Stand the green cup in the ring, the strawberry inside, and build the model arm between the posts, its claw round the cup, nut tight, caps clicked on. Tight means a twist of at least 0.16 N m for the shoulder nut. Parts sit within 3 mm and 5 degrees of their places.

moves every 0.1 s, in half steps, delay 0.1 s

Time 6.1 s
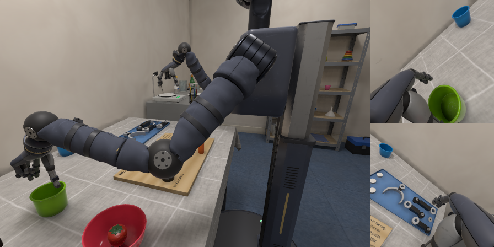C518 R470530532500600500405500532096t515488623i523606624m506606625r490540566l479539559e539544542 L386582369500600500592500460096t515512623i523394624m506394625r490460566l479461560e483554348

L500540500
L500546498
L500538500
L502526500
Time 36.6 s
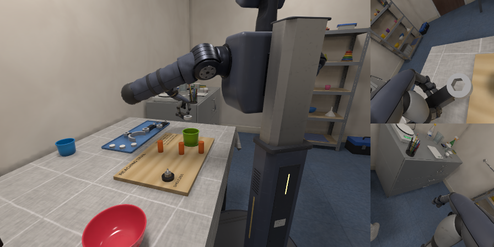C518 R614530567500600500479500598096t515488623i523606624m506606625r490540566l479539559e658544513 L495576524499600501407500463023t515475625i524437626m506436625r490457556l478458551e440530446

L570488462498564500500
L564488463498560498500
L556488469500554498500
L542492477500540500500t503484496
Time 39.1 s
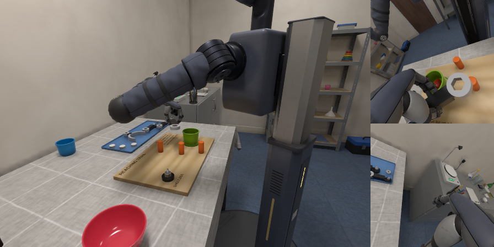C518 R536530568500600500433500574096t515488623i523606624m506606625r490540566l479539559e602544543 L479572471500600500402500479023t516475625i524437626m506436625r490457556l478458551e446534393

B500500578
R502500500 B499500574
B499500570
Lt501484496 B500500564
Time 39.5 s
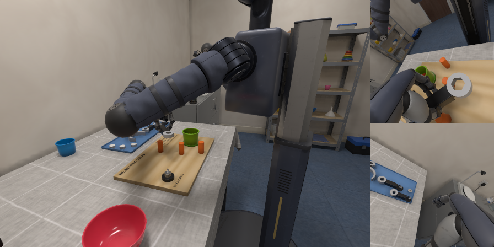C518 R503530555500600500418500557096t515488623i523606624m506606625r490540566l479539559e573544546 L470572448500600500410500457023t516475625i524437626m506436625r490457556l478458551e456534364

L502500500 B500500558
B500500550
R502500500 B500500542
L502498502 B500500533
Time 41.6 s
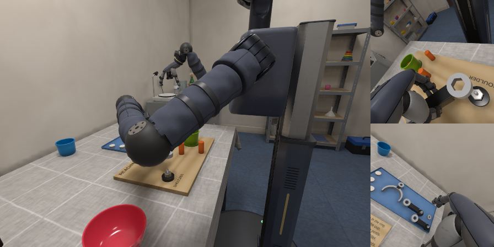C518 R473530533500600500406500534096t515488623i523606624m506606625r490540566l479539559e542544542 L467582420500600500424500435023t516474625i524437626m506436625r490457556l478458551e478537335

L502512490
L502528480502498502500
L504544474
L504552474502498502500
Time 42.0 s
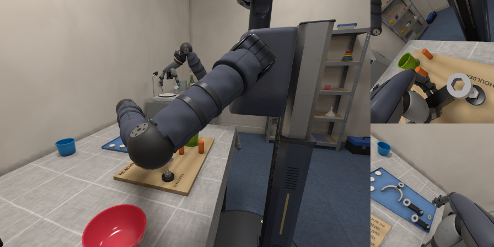C518 R472530533500600500406500534096t515488623i523606624m506606625r490540566l479539559e542544542 L468586417499600501425500434023t516474625i524437626m506436625r490457556l478458551e479538333

L502548482502498502500
L501536494
L500524500
L500518502
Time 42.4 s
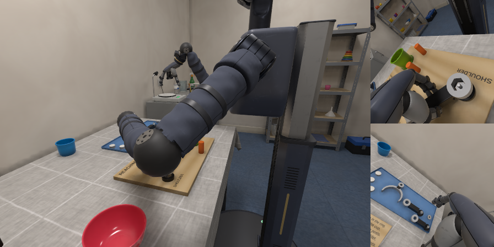C518 R472530533500600500406500534096t515488623i523606624m506606625r490540566l479539559e542544542 L468595414498600501425500433023t516474625i524437626m506436625r490457556l478458551e483540330

L500516500
L502516500
L502510500
L500502500
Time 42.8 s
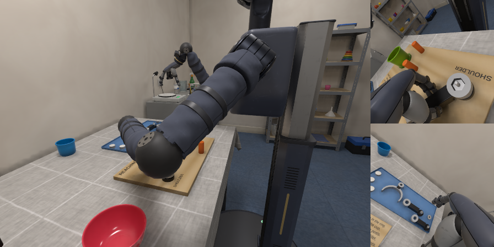C518 R472530533500600500406500534096t515488623i523606624m506606625r490540566l479539559e542544542 L468599414498600501425500433023t515475625i524437625m506436625r490457556l478458551e483542331

hold
hold
hold
R487512503t500504501i500493501m500496500e508496508 L500502500t502488497i499506499m500504499
R471528510t500512501i500485501m500488500e517490516 L500504500t501496499i500502499m500501499
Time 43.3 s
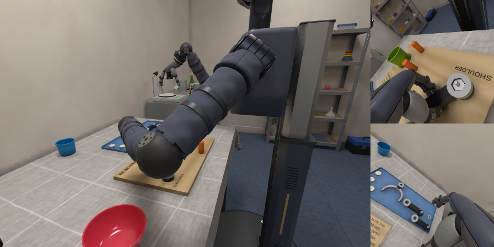C518 R472530533500600500406500534096t515488623i523605624m506606625r490540566l479539559e542544542 L468599414498600501425500433023t515475625i524437626m506436625r490457556l478458551e483542331

R451546518i501486501m500488500e520486521 Lt500501500i500499500m500499500
R434560522t500513500i501489500m500488500e507494508 L500498500t500502500i500498500m500498500
R425570524t500512500i500489500m500488500 L494488499500492500500t500503500i500497500m500497500
R421572524t500513500i500489500m500488500 L484476499500484498500t500504500i500496500m500496500
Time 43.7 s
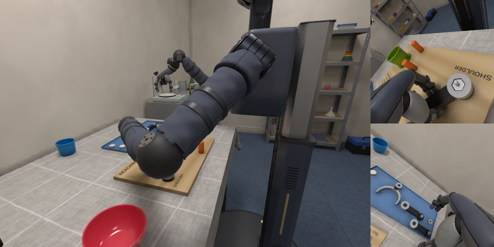C518 R461541537501600500406501534072t515503624i524588626m506591625r490540566l479539559e545542545 L468599414498600501426500433027t515477625i524435626m506434625r490457556l478458551e484542331

R423572524t500506500i500496500m500489500 L472458496503472497500t500503500i500494500m500495500r500502504l500502504
R423572524502498502500t500504500i500496500m500495500e469518466 L462440494503460497500t500501500i499495500r500501504l500501503
R427576523t500503500i500498500m501497500 L453424492503448497500t500499500i499497500r500502507l501502506
R432584522t500501500i500499500 L446414492505442497500r500500504l501500503
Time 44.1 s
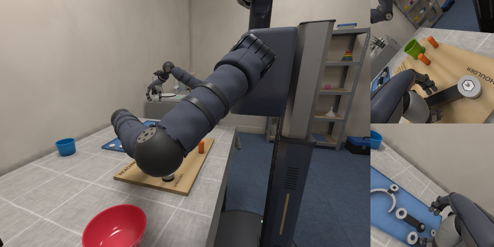C518 R444557542501600500406501533053t515512624i524580626m506580625r490540566l479539559e539545539 L461589414500600502445502417036t515480625i524428626m506429626r490458559l478459554e484538327

R443590518t500508499i500496499m500495499r500501499l500500499 L444410492507440497500r500500504l500500503
R456596513t500502500i500499500m500499500r500501500l501500500 L444410492507442497500r500500502l500500502e505456468
R476602507 L446412492507442497500r500500502e504456472
R491600502i500502500l500500501 L446410492506440499500
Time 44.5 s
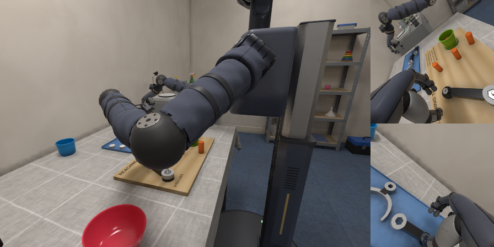C518 R433577546501600500406501533045t515517624i524577625m506577625r490541566l479539559e533547533 L449569412500600507486507401035t515479625i524428626m506428626r490459564l478460558e485529320

R498578500m500501500 L446410492506440499500r500500501l501500501
R500552500 L446412492506442499500r500501501
R500526500 L452422494506446501500l501501501
L458432495506454501500
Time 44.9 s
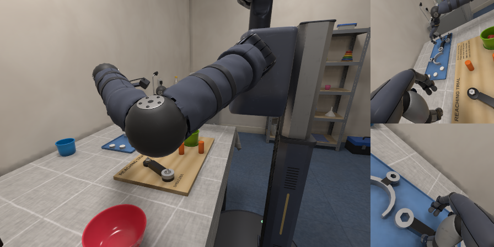C518 R432592546501600500406500533048t515516624i524578625m506578625r490541566l478539560e534551530 L437550410496599511529511405035t515479625i524428626m506428626r490459565l479460559e486522316

L470452495504466501500
L482470498502478500500
L492486500
hold
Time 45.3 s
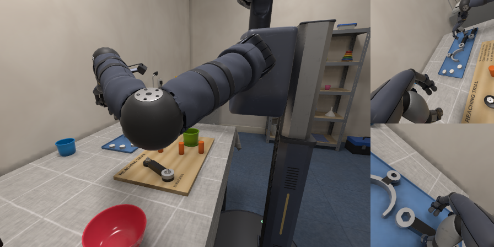C518 R432592546500600500406500533048t515516624i524579625m506578625r490541566l478539560e534552529 L431541410493599512550514414035t515479625i524428626m506428626r490460566l479461560e484519317

hold
hold
R502512502t500505500i500495500m500495500
R503526505
R503540503498498502500t500505500i500495500m500495500
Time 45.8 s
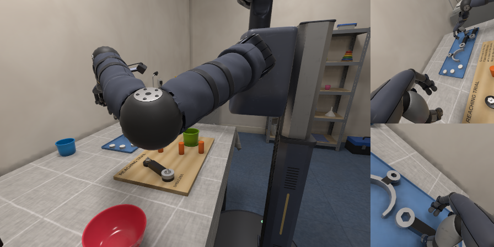C518 R432593546500600500406500533046t515516624i524578625m506577625r490541566l478539560e535552529 L431541410493599512550514414035t515479625i524428626m506428626r490460566l479461560e484519317

R503544503t500504500i500495500m500495500 L500498500
R504538501500500500500t500504500i500496500m500495500
R500524500t500504500i500496500m500495500
R500510500t500504500i500496500m500495500
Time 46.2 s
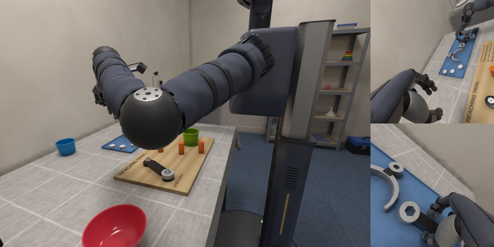C518 R433602547500600499405500532033t515522624i524571625m506570625r490541566l478539560e535554528 L431540410493599512550514414035t515479625i524428626m506428626r490460566l479461560e484519317

R500502500t500504500i500496500m500495500
Rt500504500i500496500m500495500
Rt500504500i500496500m500495500
Rt499500500i500495500m500500499
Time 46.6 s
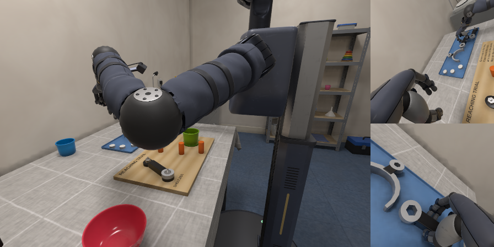C518 R433603547500600500405500532024t515526625i524566625m506565626r490541566l478539560e535554527 L431540410493599512550514414035t515479625i524428626m506428626r490460566l479461560e484519317

Rt500502499i499500500m500498499
Rt500508498i499498499m500496498r500500499l501500499
Rt501514496i499496498m499494498r500500497l501500497
Rt501516496i500494498m499492497
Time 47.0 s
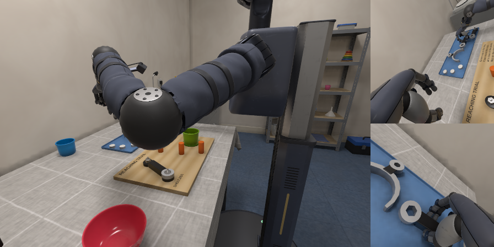C518 R433603547500600500405500532023t515526624i523565625m507564625r490541566l479539560e535554527 L431541410493599512550514414035t515479625i524428626m506428626r490460566l479461560e484519317

Rr500500497l501500497
Rr500500497l501500497
Re502488517
Rr500500497l500500498e505476534
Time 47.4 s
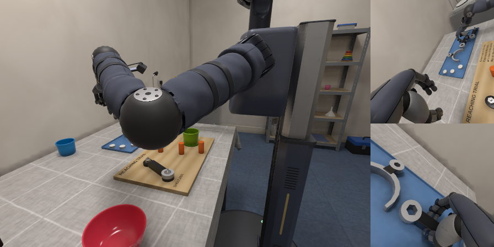C518 R433603547500600500405500532021t515528624i524564625m506564625r490540562l480539555e535554527 L431541410493599512550514414035t515479625i524428626m506428626r490460566l479461560e484519317

Rr500500497l500500498e504470538
Re503468533
Rr499501497l500501498e499466531
Re498464528
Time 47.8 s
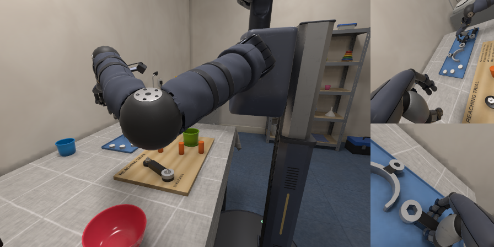C518 R433603547500600500405500532021t515528624i524564625m506564625r491540559l479539553e536548534 L431540410493599512550514414035t515479625i524428626m506428626r490460566l479461560e484519317

Re496464528
Re494464525
R500500500i499494498r500501499l500501499e493462521
Re492462519
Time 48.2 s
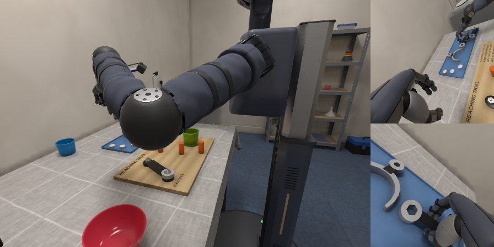C518 R433603547500600500405500532021t515528624i524564625m506564625r490541557l479540552e535541540 L431541410493599512550514414035t515479625i524428626m506428626r490460566l479461560e484519317

Re490462516
Re491462514
Re489462512
Re490464510
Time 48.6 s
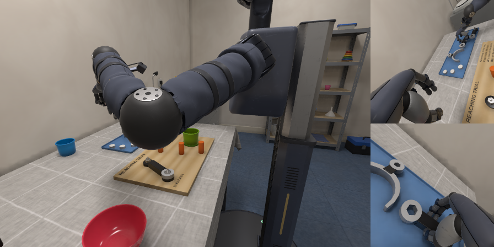C518 R433603547499600500405500532021t515528624i524564625m506564625r490542556l478541551e533532544 L431540410493599512550514414035t515479625i524428626m506428626r490460566l479461560e484519317

R502492500e490466510
R502476500e497470512 L500500500
R501452494
R505428479500502500500
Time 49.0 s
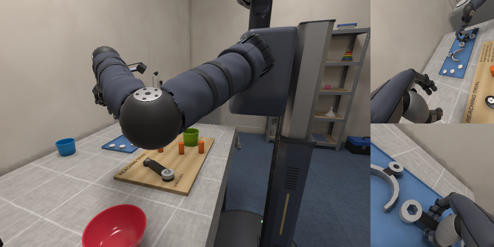C518 R433600547500600500405500533021t515528624i524564625m506564625r490542556l478541551e532525546 L431541410493599512550514414035t515479625i524428626m506428626r490460566l479461560e484519317

R512422456500506500500
R520446427500510498500
R527470406500514498500
R528482393500514500500e489500494
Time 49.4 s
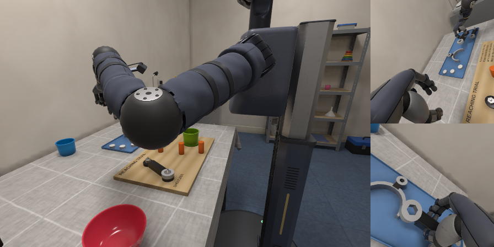C518 R436587535500600500407500538021t515528624i524564625m506564625r490542556l478541551e535520550 L431541410493599512550514414035t515479625i524428626m506428626r490460566l479461560e484519317

R528486393500514500500e480502487
R530486394500516498500e474508480
R530486394498516498500e467514472
R530486394498514500500e462512467
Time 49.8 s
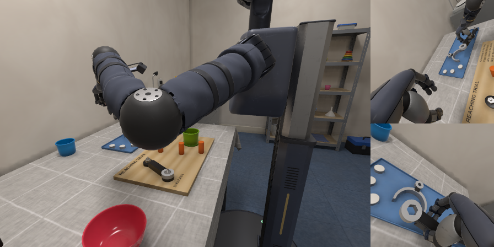C518 R443583512499600500413499548021t515528624i524564625m506564625r490542556l478541551e531521547 L431541410493599512550514414035t515479625i524428626m506428626r490460566l479461560e484519317

R530488394500514500500e456512459
R530488394500514498500e451514452
R530488394500514498500e447514443
R528486393500516498500e444504438
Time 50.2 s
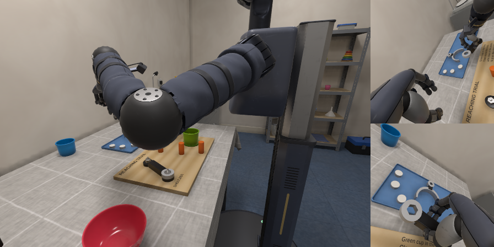C518 R449581489499600500418500558021t515528624i524564625m506564625r490542556l478541551e522524539 L431541410493599512550514414035t515479625i524428626m506428626r490460566l479461560e484519317

R527484395500516498500e444504430
R530484394500514498500e449510425
R530486394500514500500e455516418
R529488396500514500500e458516411
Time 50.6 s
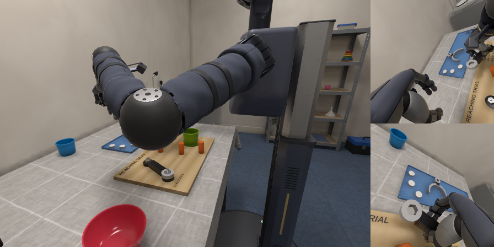C518 R455577466500600500425500567021t515528624i524564625m506564625r490542556l478541551e511526525 L431541410493599512550514414035t515479625i524428626m506428626r490460566l479461560e484519317

R529492396500514498500e457498409
R528500400500514498500e459484407
R522512417500512500500e473494420
R512528454e492512453
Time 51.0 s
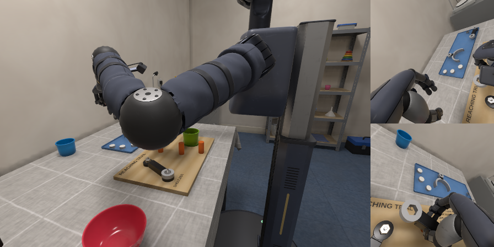C518 R461577444500600500433500574021t515528624i524564625m506564625r490542556l478541551e502526505 L431541410493599512550514414035t515479625i524428626m506428626r490460566l479461560e484519317

R505532487498502500500e501516484
R502518502
hold
R500498500500500500500
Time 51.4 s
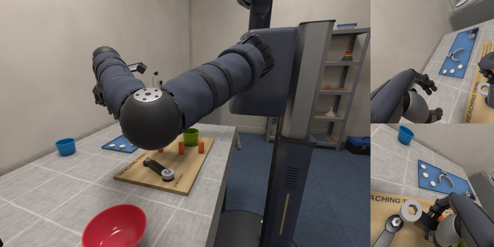C518 R462582441500600500435500576021t515528624i524564625m506564625r490542556l478541551e501528499 L431541410493599512550514414035t515479625i524428626m506428626r490460566l479461560e484519317

hold
R500504498
R499518494500498498500t500514497m500493498r500501499l500501500
R501534488502494498500
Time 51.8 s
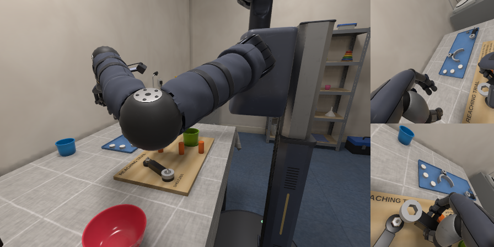C518 R462582440500600500435500576021t515528624i524564625m506564625r490542556l478541551e501528499 L431541410493599512550514414035t515479625i524428626m506428626r490460566l479461560e484519317

R501548484502494498500e511532480
R503552484502494498500e516544481
R502542492e517540487
R502530498e515532495
